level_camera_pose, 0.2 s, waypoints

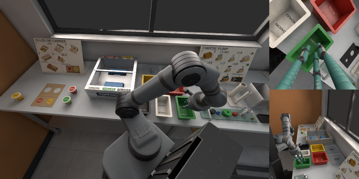R 351 663 381, 3 92 38, 9 -38 92, 32. Base. Head -42 52. Camera 740, 0 78 62, 100 0 0
R588666345503592538509462592032 B500500500 E500500

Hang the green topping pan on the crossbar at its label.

R588673348503593538509462592032 E499500
